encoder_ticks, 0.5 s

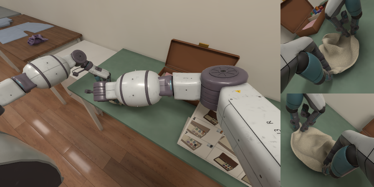R joints 99 -9 -108 92 38 -86 109, 569 339 44, 5 0 -100, 100 4 5, 0, tips 21 43 154, 25 65 155, 9 56 79. L joints 46 66 -30 87 104 -65 -66, 644 480 42, 2 -5 -100, -42 90 -5, 0, tips 21 -43 154, 25 -65 155, 9 -55 79. Torso joints 489. Base. Head 22 49. Camera 183 31 651, 60 24 -76, 38 -93 0
3179,1951,821,3093,2478,1071,3284,0,21,43,154,25,65,155,9,56,79,2568,2796,1702,3038,3232,1314,1301,0,21,-43,154,25,-65,155,9,-55,79,489,0,0,2048,2299,2608

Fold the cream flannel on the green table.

3246,2048,903,3253,2532,988,3261,0,23,61,149,28,49,149,9,55,79,2515,2954,1730,3268,3156,1496,1701,1,22,-62,148,28,-46,148,9,-55,79,490,0,0,2048,2299,2608
